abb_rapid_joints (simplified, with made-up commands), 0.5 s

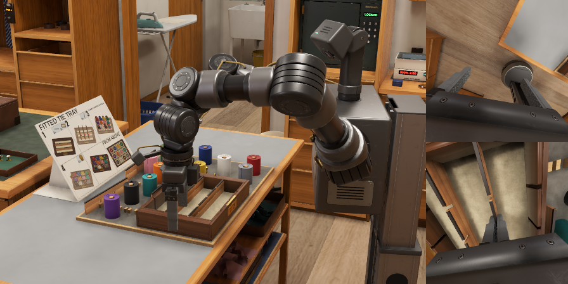R joints 104 11 -120 91 -62 13 -86, 548 -118 58, 0 0 -100, 97 -25 0, 4. L joints -22 136 22 103 -71 39 128, 449 473 304, 0 0 -100, 0 -100 0, 110. Torso joints 738. Base. Camera 227 1646 894, 12 -93 -34, -99 -12 0
T_ROB_R: MoveAbsJ [104.1,11.4,-120.3,91.4,-62.0,13.2,-86.0], v10, fine, tool0;
T_ROB_R: g_MoveTo 3.8;
T_ROB_L: MoveAbsJ [-22.2,136.0,22.4,103.1,-71.1,38.7,128.1], v10, fine, tool0;
T_ROB_L: g_MoveTo 110.0;
Set_torso [738.4];
Set_base [0.0,0.0,0.0];

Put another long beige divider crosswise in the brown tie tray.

T_ROB_R: MoveAbsJ [104.2,11.5,-120.3,91.8,-61.9,12.7,-85.8], v10, fine, tool0;
T_ROB_R: g_MoveTo 17.8;
